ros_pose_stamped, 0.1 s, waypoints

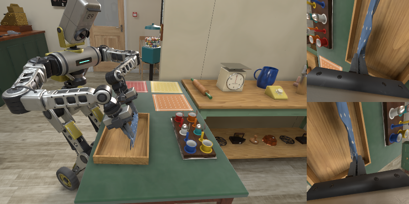R 590 -236 90, 42 21 -88, 79 40 47, 2. L 504 -66 90, 42 21 -88, -79 -41 -47, 2. Base. Camera 909 -700 543, -38 80 -46, 89 45 4
right_pose: {position: {x: 0.5901, y: -0.2358, z: 0.0905}, orientation: {x: 0.506, y: 0.828, z: 0.206, w: 0.125}}
right_gripper: {position: 0.0019}
left_pose: {position: {x: 0.5035, y: -0.0664, z: 0.0902}, orientation: {x: -0.829, y: 0.505, z: -0.126, w: 0.206}}
left_gripper: {position: 0.0019}
base: {forward: 0.0000, left: 0.0000, turn_left: 0.000}

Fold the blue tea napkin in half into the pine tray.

right_pose: {position: {x: 0.5827, y: -0.2386, z: 0.0656}, orientation: {x: 0.504, y: 0.824, z: 0.221, w: 0.136}}
right_gripper: {position: 0.0000}
left_pose: {position: {x: 0.4958, y: -0.0698, z: 0.0657}, orientation: {x: -0.825, y: 0.503, z: -0.133, w: 0.222}}
left_gripper: {position: 0.0000}
base: {forward: 0.0002, left: 0.0001, turn_left: 0.000}
